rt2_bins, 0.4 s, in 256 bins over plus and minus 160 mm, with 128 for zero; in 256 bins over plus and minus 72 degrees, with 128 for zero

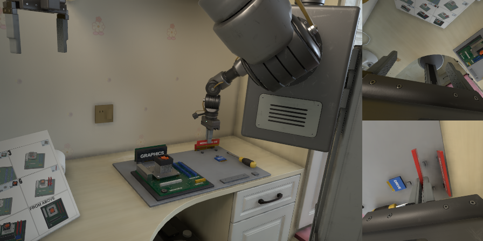R 449 -609 843, 1 0 -100, 77 -64 1, 6. L 555 309 1307, 0 0 -100, 0 -100 0, 110. Base. Camera 9 787 1351, 38 -88 -27, -91 -41 7

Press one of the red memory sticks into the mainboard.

0 133 214 133 128 128 72 255 128 128 128 128 128 128 0 128 128 128
